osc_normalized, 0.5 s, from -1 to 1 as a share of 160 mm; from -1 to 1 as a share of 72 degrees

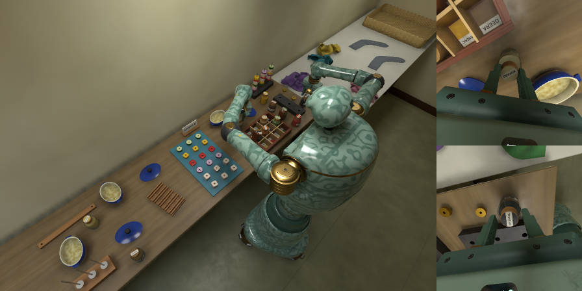R 375 -514 943, 0 -1 -100, -100 -2 0, 48. L 529 -37 941, 0 0 -100, 64 77 0, 32. Base. Camera -43 697 1958, 41 -41 -82, -68 -73 2

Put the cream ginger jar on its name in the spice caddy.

[0.000, 0.000, 0.000, 0.000, 0.000, 0.000, 0.13, 0.002, 0.000, 0.232, 0.000, 0.000, 0.000, 1.00, 0.000, 0.000, 0.000]
